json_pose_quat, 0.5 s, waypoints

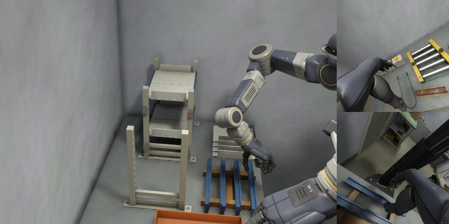R 285 -216 967, -1 0 -100, -99 15 1, 45, tips 15 16 124, 24 75 126, 6 78 125, -10 40 66, -21 39 60. L 435 402 1308, 0 0 -100, -100 0 0, 96, tips 15 12 123, 21 -106 124, 4 -106 125, -13 -107 122, -28 -104 102. Base. Camera 636 831 1812, -3 -86 -51, -100 3 1
{"right": {"position": [0.285, -0.216, 0.967], "rotation": [0.002, 0.653, -0.758, -0.003], "gripper": 0.045, "thumb": [0.015, 0.016, 0.124], "index": [0.024, 0.075, 0.126], "middle": [0.006, 0.078, 0.125], "ring": [-0.010, 0.040, 0.066], "little": [-0.021, 0.039, 0.060]}, "left": {"position": [0.435, 0.402, 1.308], "rotation": [0.001, 0.707, -0.707, 0.000], "gripper": 0.096, "thumb": [0.015, 0.012, 0.123], "index": [0.021, -0.106, 0.124], "middle": [0.004, -0.106, 0.125], "ring": [-0.013, -0.107, 0.122], "little": [-0.028, -0.104, 0.102]}, "base": [0.000, 0.000, 0.000]}

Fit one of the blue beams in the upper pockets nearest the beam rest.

{"right": {"position": [0.288, -0.217, 0.935], "rotation": [0.000, 0.653, -0.758, -0.001], "gripper": 0.027, "thumb": [0.015, 0.026, 0.124], "index": [0.024, 0.067, 0.125], "middle": [0.006, 0.067, 0.124], "little": [-0.021, 0.039, 0.059]}, "left": {"position": [0.434, 0.402, 1.309]}}
